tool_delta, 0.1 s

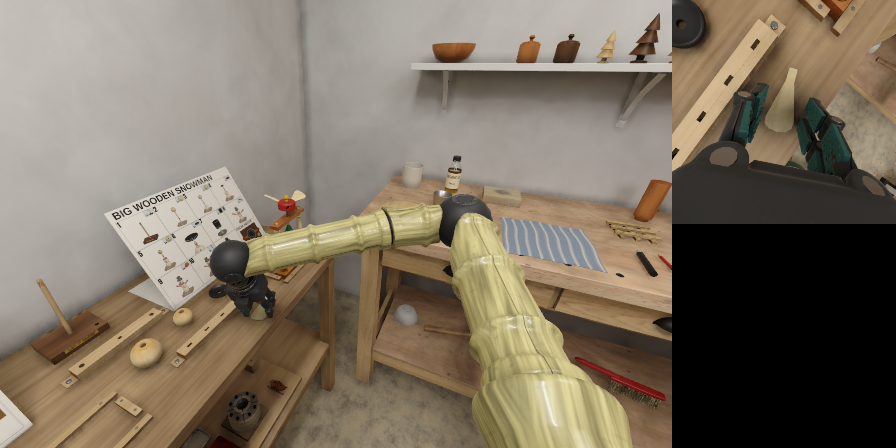R -204 564 588, 3 91 41, 100 0 -7, 50. Base. Head -31 28. Camera 1412, 0 48 88, 100 0 0

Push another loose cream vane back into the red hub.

R500500502 B500500500 E500500
